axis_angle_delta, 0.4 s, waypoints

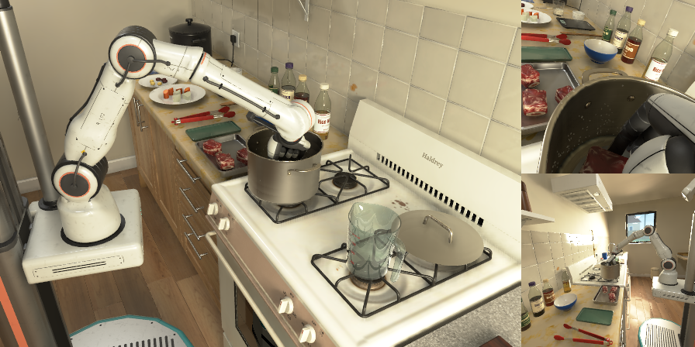R 593 75 94, -26 17 -95, 55 84 0, 16, tips 21 41 176, 21 93 178, 9 64 89, -15 61 79, -31 59 72. Base. Camera 257 -1072 793, 22 83 -51, 97 -25 0

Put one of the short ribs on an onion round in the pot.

position: 0.0 0.0 -0.4; rotation: -0.30 -0.95 -0.06 0.1; gripper: 0.1; thumb: 0.1 1.0 -0.2; index: 0.1 -1.0 -0.3; middle: 0.0 -0.1 0.0; ring: 0.0 0.0 0.0; little: 0.1 0.0 0.0
base: 0.0 0.0 0.0
